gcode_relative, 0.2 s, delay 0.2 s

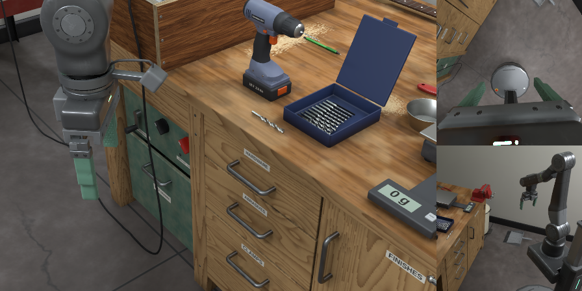R 416 -15 283, 0 0 -100, 2 -100 0, 107. Camera 647 -647 796, -9 80 -60, 99 10 0

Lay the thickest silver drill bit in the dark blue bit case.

G91 G1 X16.1 Y48.0 Z-12.2 A0.2 B-0.3 C8.6 S29.6
